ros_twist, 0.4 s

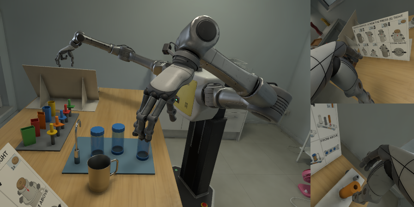R 724 -670 214, 0 2 -100, 99 -10 0, 66, tips 12 9 134, 26 91 136, 7 92 135, -11 43 69. L 608 567 366, 0 0 -100, -91 -42 0, 104, tips 9 10 133, 25 -112 135, 6 -113 135, -11 -113 131. Base. Camera 825 949 601, -44 -81 -39, -89 44 10

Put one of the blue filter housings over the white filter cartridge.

right_twist: {linear: {x: -0.012, y: 0.222, z: 0.157}, angular: {x: -0.01, y: -0.01, z: 0.22}}
right_gripper: {position: 0.070}
right_thumb: {thumb_x: 0.000, thumb_y: 0.005, thumb_z: 0.000}
right_index: {index_x: 0.000, index_y: 0.000, index_z: 0.000}
right_middle: {middle_x: 0.000, middle_y: 0.000, middle_z: 0.000}
right_ring: {ring_x: 0.000, ring_y: 0.000, ring_z: 0.003}
left_twist: {linear: {x: 0.000, y: 0.001, z: 0.000}, angular: {x: 0.00, y: 0.00, z: 0.00}}
left_gripper: {position: 0.104}
left_thumb: {thumb_x: 0.000, thumb_y: 0.000, thumb_z: 0.000}
left_index: {index_x: 0.000, index_y: 0.000, index_z: 0.000}
left_middle: {middle_x: 0.000, middle_y: 0.000, middle_z: 0.000}
left_ring: {ring_x: 0.000, ring_y: 0.000, ring_z: 0.000}
cmd_vel: {linear: {x: 0.000, y: 0.000}, angular: {z: 0.000}}
